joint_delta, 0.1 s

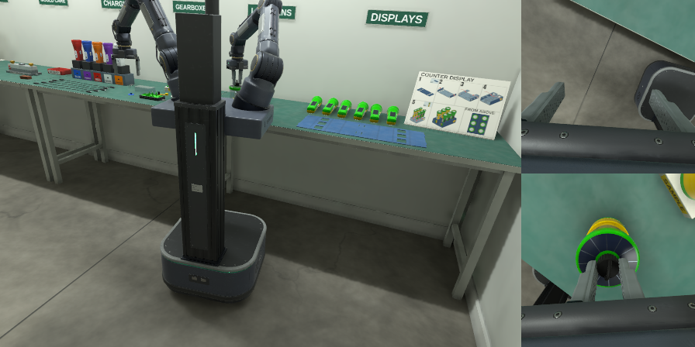R joints -28 54 6 80 -26 60 3, 487 49 930, 0 -1 -100, 70 -72 0, 26. L joints 41 20 -18 86 -5 58 -46, 296 600 962, 0 0 -100, 17 -99 0, 108. Torso joints 529. Base. Camera -1320 -473 1266, 89 18 -43, 22 -97 5

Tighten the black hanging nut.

R459503431504558474748474 L500500500499500501500500 B500500500
